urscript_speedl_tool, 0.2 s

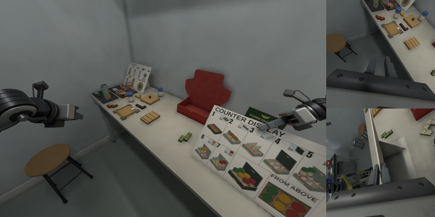R 397 308 316, -72 68 15, 60 50 62, 8. L -360 282 351, -10 71 70, 99 0 13, 22. Base. Camera 1358, 0 56 83, 100 0 0

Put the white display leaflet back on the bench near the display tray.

speedl(in_tool([-0.001, 0.003, 0.003, -0.01, 0.00, 0.00]), a=5) # right
rq_move(149) # right
speedl(in_tool([0.000, 0.000, 0.000, 0.00, 0.00, 0.00]), a=5) # left
rq_move(204) # left
set_base([0.000, 0.000, 0.00])
